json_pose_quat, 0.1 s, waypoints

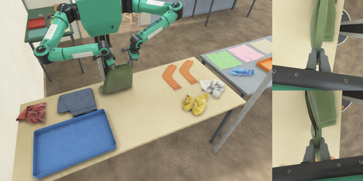R 448 -24 1100, -19 24 -95, -98 -4 19, 11. L 445 114 1100, -20 -20 -96, -98 5 20, 6. Base. Camera 1455 -197 1870, -66 23 -72, 35 94 -2
{"right": {"position": [0.448, -0.024, 1.100], "rotation": [0.017, -0.703, 0.694, 0.153], "gripper": 0.011}, "left": {"position": [0.445, 0.114, 1.100], "rotation": [0.144, 0.690, -0.709, 0.001], "gripper": 0.006}, "base": [0.000, 0.000, 0.000]}

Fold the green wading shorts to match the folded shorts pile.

{"right": {"position": [0.493, -0.024, 1.057], "rotation": [0.012, -0.706, 0.690, 0.160], "gripper": 0.006}, "left": {"position": [0.490, 0.115, 1.058], "rotation": [0.150, 0.690, -0.708, -0.004], "gripper": 0.007}}
